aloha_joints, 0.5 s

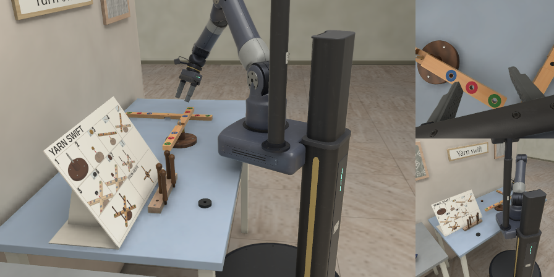R joints 26 50 80 35 60 65, 540 -110 139, 15 48 -86, 94 -35 -4, 75. Torso joints 578. Base. Camera -588 1196 670, 56 -73 -39, -80 -59 -4
[0.453, 0.868, 1.400, 0.608, 1.053, 1.127, 0.68, 0.578, 0.000, 0.000, 0.000]

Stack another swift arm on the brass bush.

[0.507, 0.927, 1.343, 0.712, 0.926, 1.343, 0.68, 0.578, 0.000, 0.000, 0.000]
